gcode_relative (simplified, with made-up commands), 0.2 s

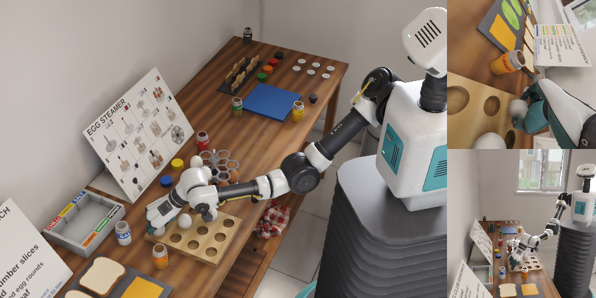R 686 -204 41, 19 -37 -91, 89 46 0, 22, tips 15 21 124, 15 71 125, 7 44 69, -9 40 61, -21 40 56. Base. Camera 684 818 1268, -15 -73 -67, -98 21 -1

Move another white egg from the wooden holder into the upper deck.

G91 G1 X0.0 Y0.0 Z0.0 A0.0 B0.0 C0.0 S6.7
M100 (middle) 0.0 0.1 -1.9
M100 (ring) 0.1 0.0 -2.6
M100 (little) -0.2 -0.1 -1.2
